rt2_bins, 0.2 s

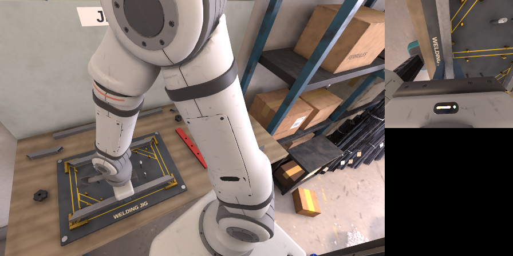R 344 171 55, 0 -1 -100, 98 -22 0, 20. Base. Camera 57 222 671, 46 -51 -73, -64 -76 12

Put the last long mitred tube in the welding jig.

0 128 128 124 128 128 128 255 128 128 128
